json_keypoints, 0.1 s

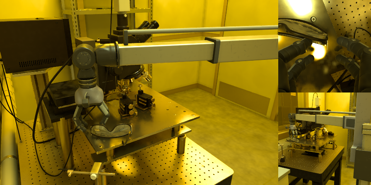R 403 995 1015, -1 -1 -100, 41 91 -1, 41, tips 18 -28 146, 18 29 147, -18 29 146, -18 -29 147. Camera -242 1179 1406, 80 -46 -38, -51 -86 -1
{"arm": {"points": [404.3, 996.3, 1134.9, 390.9, 967.4, 1015.3, 415.7, 1023.1, 1014.6], "thumb": [18.3, -28.1, 146.2], "index": [18.4, 28.9, 146.8], "middle": [-18.4, 28.6, 146.3], "ring": [-18.4, -28.6, 147.1]}}

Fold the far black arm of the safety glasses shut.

{"arm": {"points": [409.3, 993.7, 1134.4, 395.2, 963.6, 1014.8, 421.1, 1021.8, 1014.1], "thumb": [18.3, -31.1, 147.7], "index": [18.4, 29.5, 146.7], "middle": [-18.4, 28.7, 146.2], "ring": [-18.4, -28.7, 147.0]}}
